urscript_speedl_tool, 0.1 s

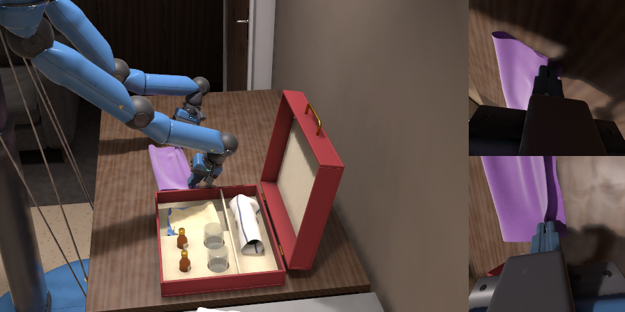R -127 1146 1663, -52 82 25, 85 47 24, 2. L -197 1145 1923, -37 86 -37, 85 47 24, 2. Base. Camera 1172, 1 53 85, 100 -1 0

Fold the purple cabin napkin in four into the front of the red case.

speedl(in_tool([0.000, 0.000, 0.000, 0.00, 0.00, 0.00]), a=5) # right
rq_move(255) # right
speedl(in_tool([-0.002, 0.004, 0.004, 0.00, 0.00, 0.00]), a=5) # left
rq_move(243) # left
set_base([0.000, 0.000, 0.00])
